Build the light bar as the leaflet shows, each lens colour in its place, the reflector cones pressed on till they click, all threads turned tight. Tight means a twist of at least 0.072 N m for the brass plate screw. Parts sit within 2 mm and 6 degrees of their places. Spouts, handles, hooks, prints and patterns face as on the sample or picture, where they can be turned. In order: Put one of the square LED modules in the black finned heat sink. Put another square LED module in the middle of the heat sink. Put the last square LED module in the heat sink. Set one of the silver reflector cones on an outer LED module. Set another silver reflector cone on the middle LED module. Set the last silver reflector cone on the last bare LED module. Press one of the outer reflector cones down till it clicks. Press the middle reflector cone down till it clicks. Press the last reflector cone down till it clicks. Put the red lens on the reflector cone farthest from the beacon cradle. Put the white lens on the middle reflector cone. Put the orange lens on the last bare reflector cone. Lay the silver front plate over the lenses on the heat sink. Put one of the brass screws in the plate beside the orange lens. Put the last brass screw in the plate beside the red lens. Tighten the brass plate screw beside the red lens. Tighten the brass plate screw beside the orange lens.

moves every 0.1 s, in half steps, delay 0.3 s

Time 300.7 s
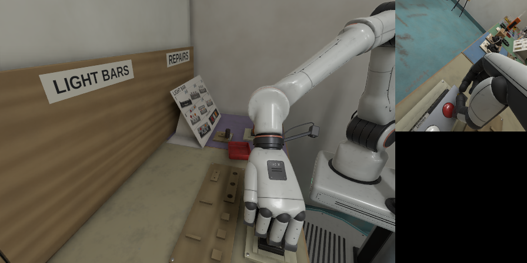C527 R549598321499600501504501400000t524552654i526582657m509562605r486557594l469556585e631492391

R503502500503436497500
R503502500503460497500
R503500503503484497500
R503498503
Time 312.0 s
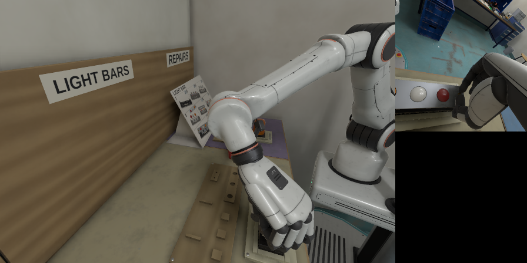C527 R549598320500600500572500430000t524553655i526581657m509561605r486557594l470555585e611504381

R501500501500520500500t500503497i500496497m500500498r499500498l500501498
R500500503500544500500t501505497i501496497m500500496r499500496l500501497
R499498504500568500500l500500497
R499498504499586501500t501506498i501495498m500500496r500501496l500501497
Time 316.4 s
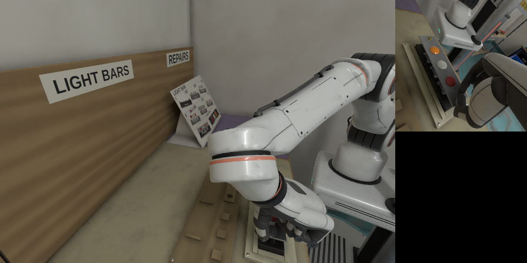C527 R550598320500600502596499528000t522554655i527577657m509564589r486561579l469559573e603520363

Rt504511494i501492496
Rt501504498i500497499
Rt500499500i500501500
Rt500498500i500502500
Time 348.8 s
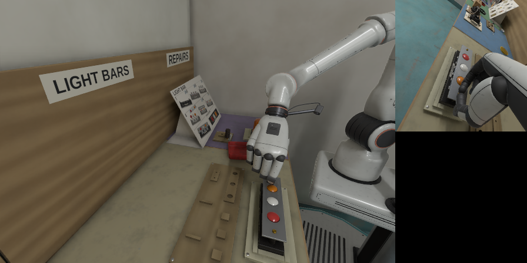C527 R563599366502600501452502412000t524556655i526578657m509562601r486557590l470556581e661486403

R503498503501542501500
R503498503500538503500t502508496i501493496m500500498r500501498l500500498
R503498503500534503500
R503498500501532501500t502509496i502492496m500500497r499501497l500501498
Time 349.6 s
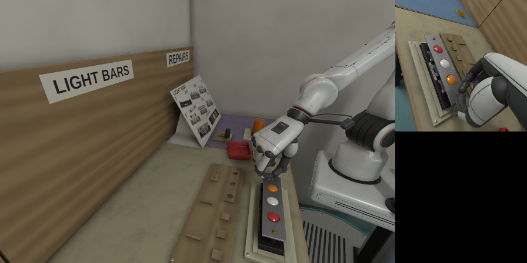C527 R563599367501600501407501464000t524556655i527578657m509563593r485560583l469558576e680489409

R501500501500532500500t502512494i501489494m500500498r500501498l500500499
R501500501501534499500
R503500503501542499500
R504500501501550499500t503512493m500501499r500501498l500501499
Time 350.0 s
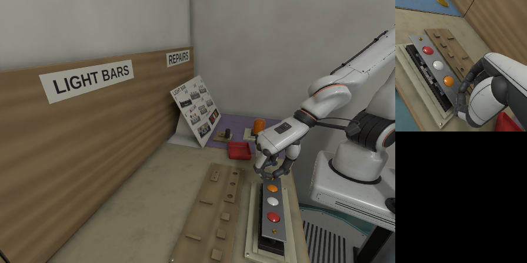C527 R563599367501600501401501484000t524556655i526578657m509563592r486560582l470559574e681489411

R503500503503556500500
R503500503503570500500
R504500501501584499500
R503500500501590499500
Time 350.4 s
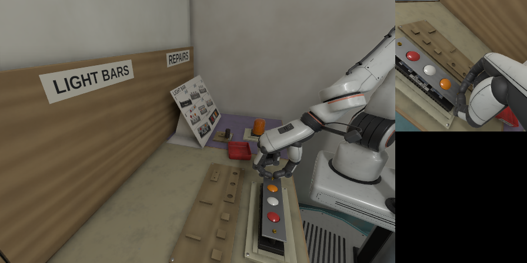C527 R564599368500600501402500518000t524556655i526578657m509564590r486561580l469559573e677488413

R503500500501590499500
R504500498501592499500
R503500500500592497500
R503500500500590497500
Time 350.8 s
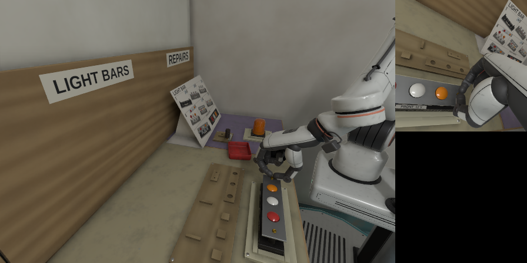C527 R564598368499600501430499571000t524555655i526577657m509564589r486562579l469560572e664486406

R503500500500590497500
R503500500498590496500
R501500501498590496500
R501500501498592496500
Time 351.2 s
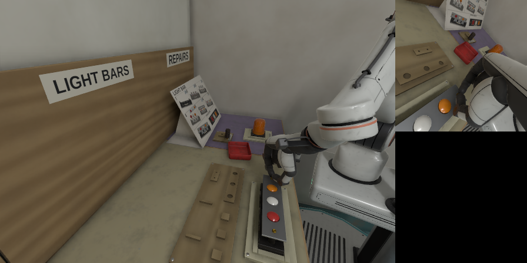C527 R565598367498600501491498600000t524555655i526577657m509564589r486562579l469560572e647488393

R500500500499590499500
R501500501499590499500
R501500501497592497500
R500500503496592499500
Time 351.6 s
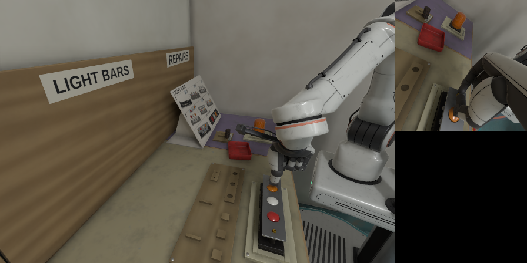C527 R565598366499600502555499583000t523555655i526576656m509564589r486562579l469560572e632492385

R500500503497588500500
R500500503497574500500
R502500504496556499500
R502500504496532499500
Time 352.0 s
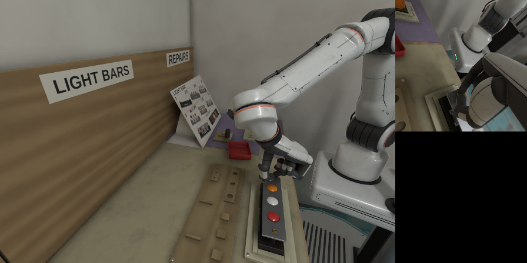C527 R564598365500600502595500530000t522554655i526576656m509564589r486562579l469560572e622496386

hold
R504500504
Rt506514492i502491495
Rt504510495i501494497
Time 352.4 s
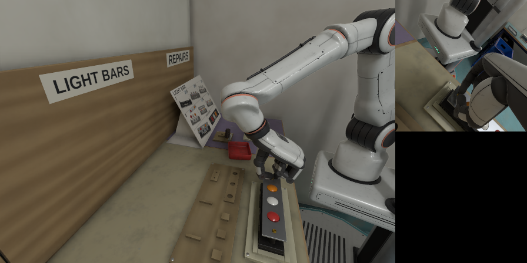C527 R564598365501600502600500496000t522554655i526576656m509564589r486562579l469560572e620496390

Rt501503499i500498499
R504500504497494500500t500499500i500501500
R504500504497470500500t500498500i500502500
R506500503499446499500t500498500i499503500
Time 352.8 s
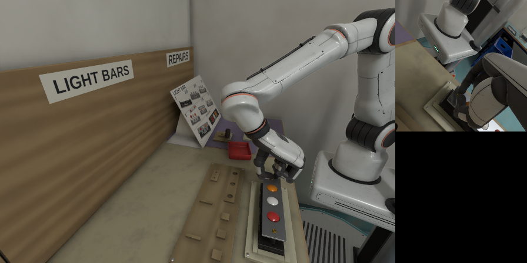C527 R564598365500600502600500497000t522554655i526576656m509564589r486562579l469560572e621496390

R506500500500426500500t500497500i499503500
R506498500500414500500
R506498500500410500500i500501500
R504498501501410499500t502501499i500501500m500498506r500500504l500500503
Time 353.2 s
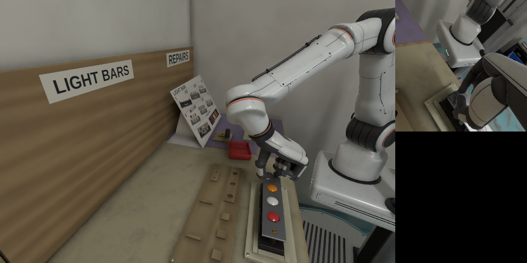C527 R564598366500600501597500524000t522552655i526579656m509564589r486562579l469560572e621496389

R503498503501410499500i500501500m500499508r500497508l501497507
R503500503501410499500i500501500m500499506r500498505l502495506
R503500503500410500500t501501500m500497506r500497507l501497506
R503498503500410500500m499498506r500498506l500501504
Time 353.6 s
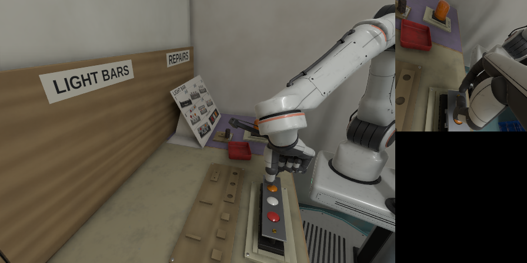C527 R565598366500600501561500579000t523551655i526581656m509563593r486561582l468560574e628494385

R503498503500410500500m499498505r500499506l500501504
R501498501500410500500m500500503
R500498503500410500500m500501503r500500502
R500498503500410500500l501499501
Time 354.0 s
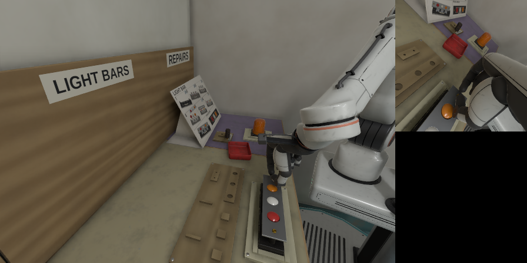C527 R564598367500600501498499600000t524552655i526582657m509560601r486557591l469556582e641489389

R500498503500410500500
R500498503499412501500m500501501
R500500503497412500500m500501501
R500498503497414500500
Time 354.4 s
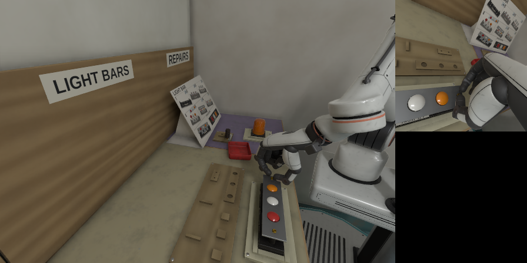C527 R564598368500600502435499576000t524552655i526582657m509561604r486557594l470556584e657486401

R501498501499426501500
R501496501497440503500
R499498501497450503500
R497496503497460503500
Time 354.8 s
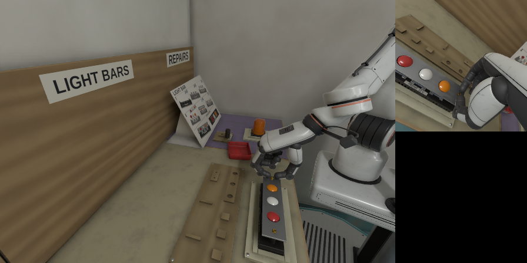C527 R563599368501600502403501522000t524552655i526582657m509562605r486557594l470555584e673487411

R497496503497464500500
R499498501497468500500
R499498501499470501500
R500498503499472501500
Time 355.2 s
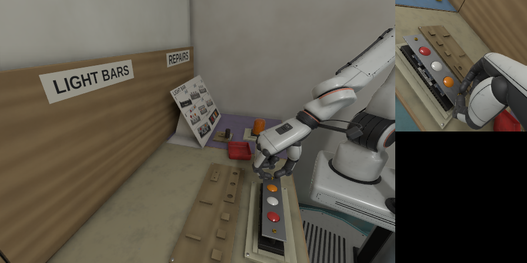C527 R563599367501600502401501486000t524552655i526582657m509562605r486557594l470555584e680489412

R499498501497472500500
R499500501499472499500
R499498501499470499500
R499498501499466499500
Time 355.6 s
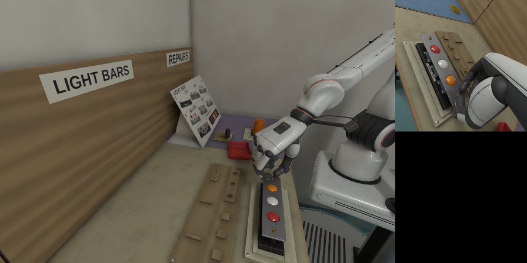C527 R563599367500600502408501461000t524552655i526582657m509562605r486557594l470555584e680488409

R499500501500462500500
R499500499499458501500
R500498500497452500500
R500498500499444499500
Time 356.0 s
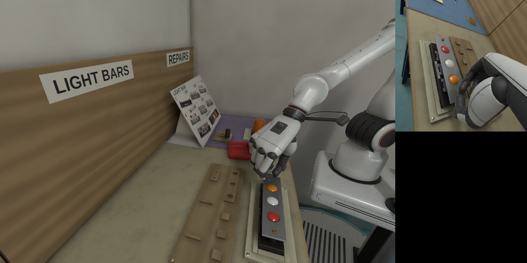C527 R563599367501600502421502439000t524552655i526582657m509562605r486557594l470555584e676487406

R500500500499436499500
R500500500499426499500
R500500500500418497500
R500502500500412497500
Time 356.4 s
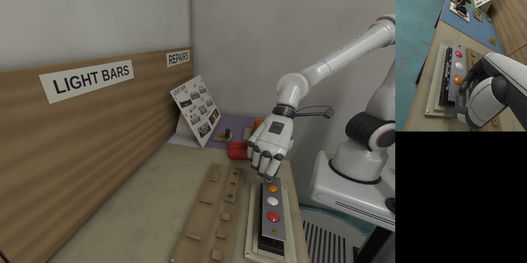C527 R563598366500600501453501412000t524552655i526582657m509562605r486557594l470555584e665486404

R501504499500410497500
R503502500500416497500
R504502501503432497500
R503502503503450497500
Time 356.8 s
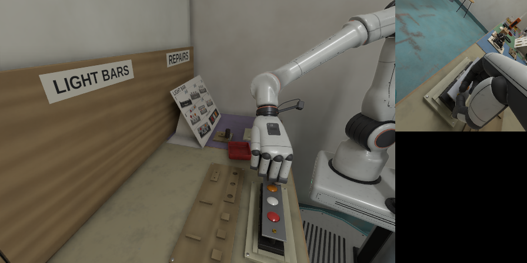C527 R563598365499600500507500400000t524552655i526582657m509562605r486557594l470555584e650487403

R503502503501474496500
R503500503
hold
hold
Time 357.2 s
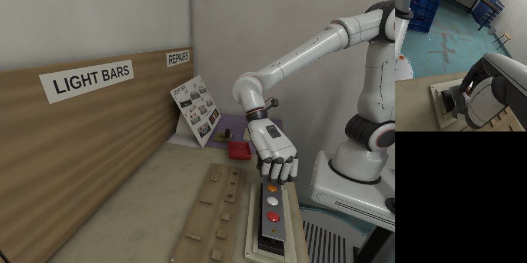C527 R563598365499600500550500413000t524552655i526582657m509562605r486557594l470555584e635490401

R501500501t500504500i500496500
Rt500505500i500495500
Rt500505500i500495500
Rt500499500i500495500
R501500501500508500500t501503498i501497498m500500499r500500499l500500499
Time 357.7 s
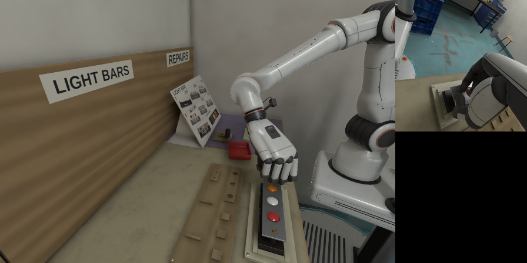C527 R563598365501600500551500414000t524553655i526581657m509562605r486557594l470555584e633490401

R500500503501530501500t502507495i502493495m500500496r500500496l500500497
R502500504501552501500t501507497i501495497m500500495l501500496
R502500504499572501500i501494497m500500495r500500496l501501496
R500498506499586501500t502507497m500500495r500500496l501501496
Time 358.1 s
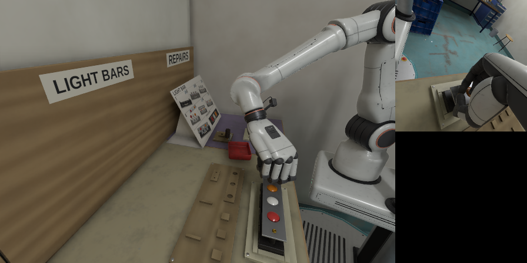C527 R563598365501600500549500413000t524554655i526577657m509562605r486557594l470555584e634490401

R500498506500590503500t502508496i501493496m500500496r500500496
R502498504500588503500i501492496m500500496r499501496l500501497
R502498504500580503500t501509495m500501496l500501497
R502498504500574503500i502491495r499501497
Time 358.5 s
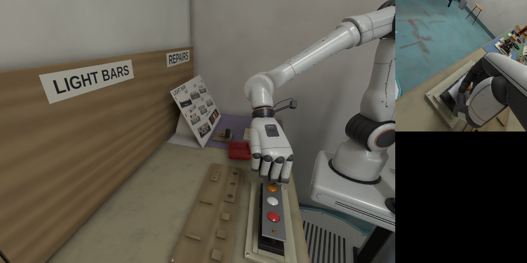C527 R563599366502600501501501400000t524555655i527578657m509562598r486557588l470556579e647487403

R502498504502562504500t502510495m500501497r500502497l500501498
R503498503502552504500
R503498503500546503500t502511494i502490494m500501498r500502498l500501498
R503500503500540503500
